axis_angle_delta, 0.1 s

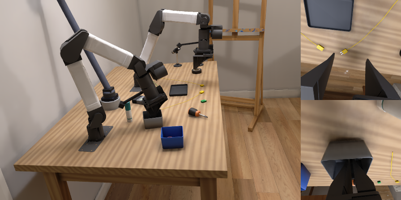R 263 -169 28, 27 16 -95, -49 87 1, 8. L 398 294 117, -5 -3 -100, -2 100 -3, 75. Camera 584 -1163 550, -28 88 -39, 96 26 -11

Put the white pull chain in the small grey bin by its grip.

right position: 0.0 0.0 -0.1; gripper: 0.0
left position: 0.0 0.0 0.0
